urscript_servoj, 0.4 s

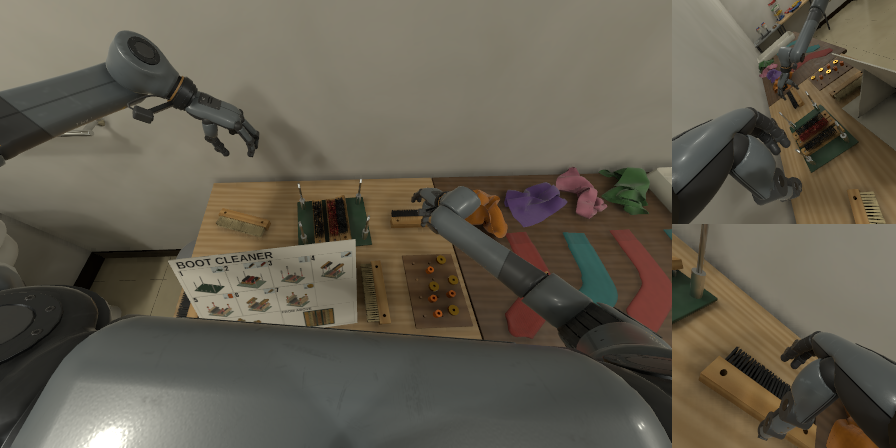R joints 15 47 -42 91 23 -42 40, 582 -264 62, 0 1 -100, 99 13 0, 86, tips 17 -4 124, 28 98 125, 6 98 125, -13 40 66. L joints 57 84 -66 84 -48 66 102, 543 281 340, 0 0 -100, -18 98 0, 44, tips 17 -16 123, 26 -77 125, 6 -77 124, -13 -40 66. Torso joints 783. Base. Head 4 60. Camera 117 5 741, 50 3 -87, 7 -100 0
servoj([0.2626, 0.8116, -0.7378, 1.5917, 0.3934, -0.7356, 0.6983]) # right
rq_move(27) # right
set_thumb([0.017, -0.004, 0.124]) # right
set_index([0.028, 0.098, 0.125]) # right
set_middle([0.006, 0.098, 0.125]) # right
set_ring([-0.013, 0.040, 0.066]) # right
servoj([0.9976, 1.4601, -1.1517, 1.4732, -0.8424, 1.1570, 1.7806]) # left
rq_move(138) # left
set_thumb([0.017, -0.016, 0.123]) # left
set_index([0.026, -0.077, 0.125]) # left
set_middle([0.006, -0.077, 0.124]) # left
set_ring([-0.013, -0.040, 0.066]) # left
set_torso([0.783])
set_base([0.000, 0.000, 0.0000])
set_head([0.0695, 1.0476])

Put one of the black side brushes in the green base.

servoj([0.2564, 0.7744, -0.7409, 1.5513, 0.3396, -0.7276, 0.7224]) # right
rq_move(26) # right
set_thumb([0.017, -0.005, 0.124]) # right
